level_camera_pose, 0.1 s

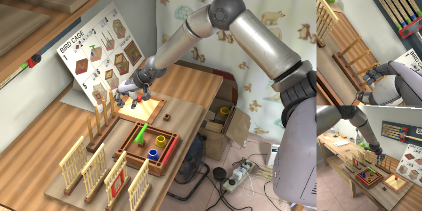R -102 846 941, -1 100 1, -95 -1 32, 25, tips 13 20 105, 20 57 106, 5 58 106, -8 34 55. Base. Camera 1019, 0 67 74, 100 0 0
R475712485499600501405499532025t500500500i500500500m500500500r500500500 B500500500

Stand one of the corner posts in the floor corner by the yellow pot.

R465702497500600501407499537025
